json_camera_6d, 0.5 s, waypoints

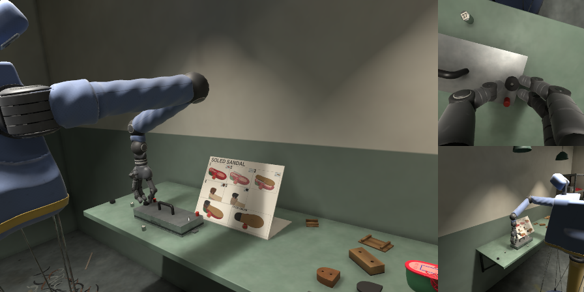R -365 263 1551, 8 98 19, -85 -4 53, 28, tips 0 -26 177, 15 24 178, -15 24 178. Base. Camera 620, -8 -98 -20
{"arm": {"position": [-0.365, 0.263, 1.551], "rotation": [-0.523, 0.208, -0.827, -0.849, -0.035, 0.528], "gripper": 0.028, "thumb": [0.000, -0.026, 0.177], "index": [0.015, 0.024, 0.178], "middle": [-0.015, 0.024, 0.178]}, "base": [0.000, 0.000, 0.000]}

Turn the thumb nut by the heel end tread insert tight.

{"arm": {"position": [-0.365, 0.264, 1.551], "rotation": [0.429, 0.142, -0.892, -0.900, 0.158, -0.407], "gripper": 0.029, "thumb": [0.000, -0.027, 0.177], "index": [0.015, 0.023, 0.178], "middle": [-0.015, 0.023, 0.178]}, "base": [0.000, 0.000, 0.000]}
